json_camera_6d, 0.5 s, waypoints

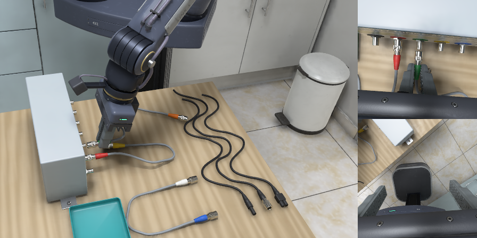R -293 -303 885, -10 73 67, -97 -23 11, 110. L -160 43 911, -34 75 57, -35 -66 67, 10. Camera 714, 10 -73 -67
{"right": {"position": [-0.293, -0.303, 0.885], "rotation": [-0.234, 0.640, -0.732, -0.967, -0.230, 0.108], "gripper": 0.110}, "left": {"position": [-0.160, 0.043, 0.911], "rotation": [-0.876, -0.027, -0.482, -0.346, -0.661, 0.666], "gripper": 0.010}}

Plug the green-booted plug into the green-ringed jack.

{"right": {"position": [-0.293, -0.303, 0.885], "rotation": [-0.234, 0.640, -0.732, -0.967, -0.230, 0.108], "gripper": 0.110}, "left": {"position": [-0.165, 0.044, 0.909], "rotation": [-0.876, -0.027, -0.481, -0.346, -0.661, 0.666], "gripper": 0.000}}
